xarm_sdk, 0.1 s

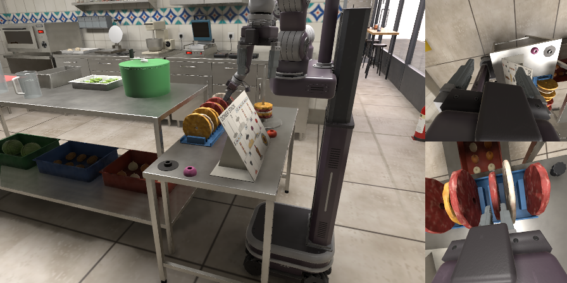R 482 -333 839, 51 2 -86, 2 -100 0, 21. L 126 477 1169, 2 10 -99, 93 -37 -1, 94. Base. Camera -49 1300 1328, 33 -85 -41, -94 -35 -3
right.set_servo_cartesian([481.8, -333.5, 838.9, -179.7, -30.9, 1.3])
right.set_gripper_position(185)
left.set_servo_cartesian([126.0, 477.3, 1168.7, -179.2, -5.8, 68.5])
left.set_gripper_position(850)
base.move(0.0, 0.0, 0.0)

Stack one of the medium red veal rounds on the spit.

right.set_servo_cartesian([492.7, -334.0, 820.9, -179.9, -31.0, 1.3])
left.set_servo_cartesian([126.4, 477.3, 1168.6, -179.2, -5.8, 68.5])
base.move(0.2, 0.0, 0.0)
